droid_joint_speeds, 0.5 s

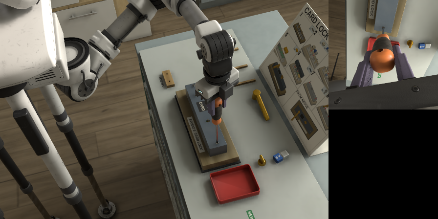R joints -30 112 74 110 64 97 -18, 608 -212 1122, 0 1 -100, 92 40 0, 31. Torso joints 667. Base. Camera 374 -912 2013, 8 64 -77, 97 -24 -10

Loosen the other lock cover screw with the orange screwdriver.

[0.00, 0.01, 0.00, 0.00, 0.00, -0.01, -2.21, 0.79, 0.000, 0.000, 0.000, 0.000]
